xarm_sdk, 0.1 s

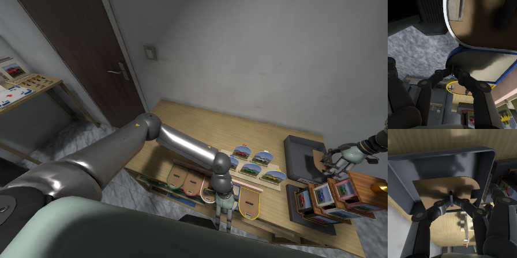R 552 -592 130, 4 25 -97, -99 16 0, 0, tips 0 -11 143, 23 77 146, 0 6 146, -23 76 145. L 273 -123 38, -13 -29 -95, 98 -18 -8, 1, tips 0 11 145, 23 -103 129, 0 -8 147, -23 -103 129. Base. Head 11 50. Camera 131 11 744, 63 13 -77, 19 -98 0
right.set_servo_cartesian([551.9, -591.9, 130.3, 179.8, 14.4, -99.2])
right.set_gripper_position(0)
right.move_thumb(0.0, -11.1, 143.5)
right.move_index(23.0, 76.6, 145.6)
right.move_middle(0.0, 6.5, 146.4)
right.move_ring(-23.0, 76.3, 145.3)
left.set_servo_cartesian([273.3, -122.9, 37.6, -175.3, 17.7, 81.0])
left.set_gripper_position(4)
left.move_thumb(0.0, 10.6, 145.4)
left.move_index(23.0, -102.5, 128.8)
left.move_middle(0.0, -7.8, 146.7)
left.move_ring(-23.0, -102.8, 129.0)
base.move(0.0, 0.0, 0.0)
head.move(11.2, 50.0)

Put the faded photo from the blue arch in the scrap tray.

right.set_servo_cartesian([551.6, -591.8, 130.6, 179.9, 14.4, -99.2])
right.move_thumb(0.0, 0.8, 137.8)
right.move_index(23.0, 77.0, 145.4)
right.move_middle(0.0, -15.7, 133.3)
right.move_ring(-23.0, 76.4, 145.2)
left.set_servo_cartesian([273.0, -123.0, 52.9, -175.4, 17.7, 81.0])
left.set_gripper_position(0)
left.move_thumb(0.0, -7.4, 136.4)
left.move_index(23.0, -96.5, 133.8)
left.move_middle(0.0, 11.3, 135.7)
left.move_ring(-23.0, -95.8, 135.0)
